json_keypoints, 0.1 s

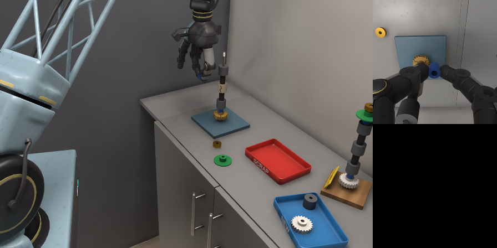R 552 623 993, 0 0 -100, -25 97 0, 12, tips 0 -20 176, 30 95 176, 0 16 178, -30 106 172. Camera 276 -498 1514, 17 83 -53, 98 -20 1
{"arm": {"points": [551.4, 622.9, 1113.0, 556.0, 608.0, 993.0, 547.9, 638.9, 993.1], "thumb": [0.0, -19.6, 175.6], "index": [30.3, 94.6, 176.0], "middle": [0.0, 15.7, 178.1], "ring": [-30.3, 105.6, 171.9]}}

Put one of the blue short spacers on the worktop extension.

{"arm": {"points": [528.3, 626.6, 1058.7, 530.5, 617.9, 938.5, 525.8, 637.9, 938.8], "thumb": [0.0, -13.5, 173.5], "index": [30.3, 94.1, 175.9], "middle": [0.0, 4.5, 173.7], "ring": [-30.3, 108.1, 170.2]}}
